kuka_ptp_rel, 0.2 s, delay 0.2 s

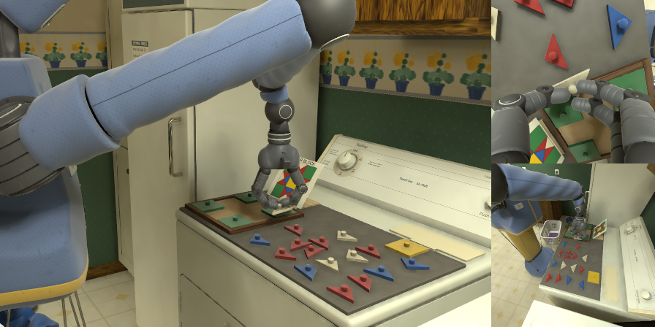R joints 117 17 -112 110 -68 18 14, 677 31 63, 1 0 -100, -98 21 -1, 4, tips 0 -16 158, 15 14 160, -15 8 159. Torso joints 647. Base. Camera 153 -1168 523, 33 91 -25, 94 -33 1

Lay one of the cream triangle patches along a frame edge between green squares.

PTP_REL {A1 -0.50, A2 -0.80, A3 0.55, A4 0.31, A5 -0.07, A6 -0.31, A7 2.16}
GRIP(1.4)
